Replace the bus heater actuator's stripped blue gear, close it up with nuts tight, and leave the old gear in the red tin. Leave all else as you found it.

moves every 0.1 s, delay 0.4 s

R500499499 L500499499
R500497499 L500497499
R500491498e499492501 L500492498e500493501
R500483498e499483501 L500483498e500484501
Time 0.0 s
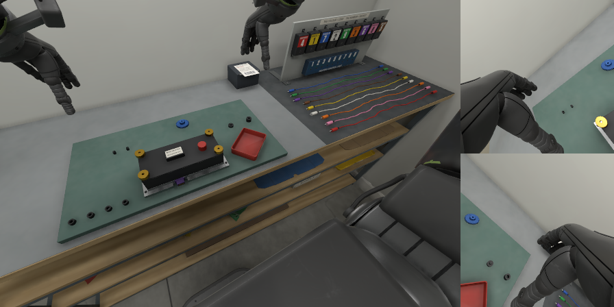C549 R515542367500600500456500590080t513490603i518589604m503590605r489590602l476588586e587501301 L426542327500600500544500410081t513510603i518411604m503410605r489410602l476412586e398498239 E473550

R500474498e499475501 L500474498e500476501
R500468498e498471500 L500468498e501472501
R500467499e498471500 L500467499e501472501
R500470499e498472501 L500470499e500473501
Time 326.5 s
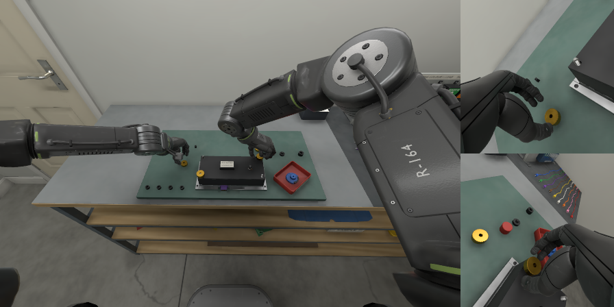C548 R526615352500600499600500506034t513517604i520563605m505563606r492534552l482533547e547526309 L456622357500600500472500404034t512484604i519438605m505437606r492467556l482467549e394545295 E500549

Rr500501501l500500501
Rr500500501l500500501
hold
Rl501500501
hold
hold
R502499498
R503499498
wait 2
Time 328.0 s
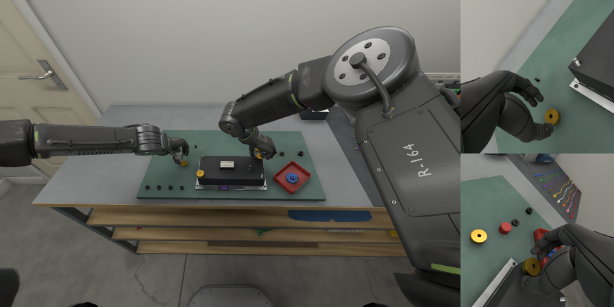C548 R526615351500600500600500506034t513517604i520563605m505563606r492534556l482533550e547526309 L456622357500600500472500404034t512484604i519438605m505437606r492467556l482467549e394545295 E500549

R500499499500465500500t500499500m500501500r500501500
R500499499500450501500r500500501l500500501e531490497
R501499499500440501500e552500498
R500499499500435501500e561504496
R500499499500434501500e568514493
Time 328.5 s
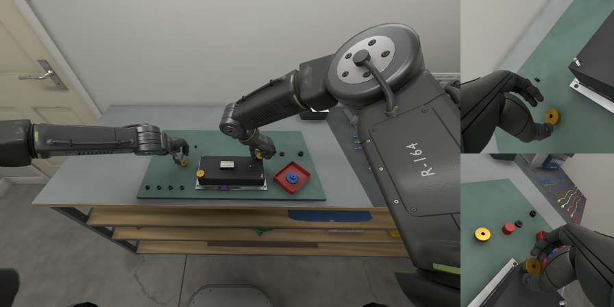C548 R526615352501600499598500518028t513519604i520561605m505560605r492534555l482533550e548525309 L456622357500600500472500404034t512484604i519438605m505437606r492467556l482467549e394545295 E500549

R499499498500441501500e567522491 L501499499
R500499498501450501500t500502500i500497500m500498500e562528489
R501499499501466501500t500504500i500495500m500495500e544525491
R502499499501481500500e527519494
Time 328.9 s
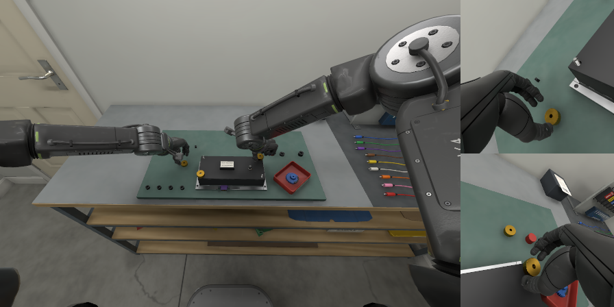C548 R526615352500600499557501582032t513517604i520562605m505562605r492534556l482533550e566524307 L456622357500600500472500404034t512484604i519438605m505437606r492467556l482467549e394545295 E500549

R501499499501492500500t500503500i500495500m500495500
Rt500503500i500495500m500495500
Rt500498500i500495500m500495500
Rt500499500i500499500m501500500
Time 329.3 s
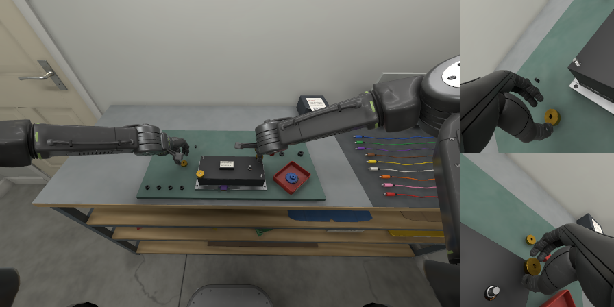C548 R525615352500600499516501599026t513520604i520558605m505559605r492534556l482533550e581530304 L456622357500600500472500404034t512484604i519438605m505437606r492467556l482467549e393545295 E500549

Rt500506499i499498499m500498499r500500499l500500499
Rt501512498i499495498m500496498r500500497l500500498
R501500499500503500500t501515496i499493497m500493497l501500498
R501500499500510500500t501513497i499493498l501500498
R501499499500519500500t501513496i499492498m500492497r500500498l501500498
